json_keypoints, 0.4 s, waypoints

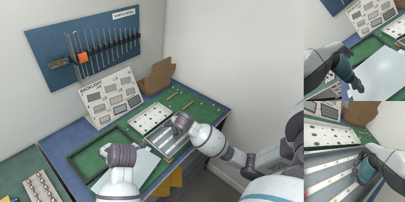R 572 -184 883, 0 0 -100, 65 -76 0, 1, tips 24 42 134, 27 71 136, 9 56 79. L 592 241 1011, 0 -1 -100, -100 0 0, 119, tips 21 14 152, 30 -130 154, 6 -130 154. Base. Camera 162 448 1783, 52 -54 -65, -71 -70 1
{"right": {"points": [572.2, -185.0, 1003.4, 565.5, -176.3, 883.5, 579.3, -192.5, 883.4], "thumb": [24.3, 41.7, 133.8], "index": [27.0, 70.7, 135.9], "middle": [8.8, 56.0, 78.9]}, "left": {"points": [591.6, 242.1, 1130.5, 522.3, 241.7, 1010.4, 661.3, 241.2, 1010.6], "thumb": [21.5, 13.6, 151.9], "index": [29.9, -129.7, 153.6], "middle": [5.8, -130.2, 154.5]}, "base": [0.0, 0.0, 0.000]}

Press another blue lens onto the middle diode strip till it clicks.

{"right": {"points": [569.2, -190.1, 990.4, 563.0, -181.9, 870.4, 575.9, -197.1, 870.4], "thumb": [25.0, 46.2, 131.7], "index": [27.9, 66.0, 133.3], "middle": [8.8, 55.7, 78.6]}, "left": {"points": [591.7, 241.8, 1130.7, 522.4, 241.4, 1010.5, 661.4, 240.9, 1010.8], "thumb": [21.4, 13.5, 151.9], "index": [29.9, -129.6, 153.6], "middle": [5.8, -130.1, 154.5]}, "base": [0.0, -0.1, 0.000]}
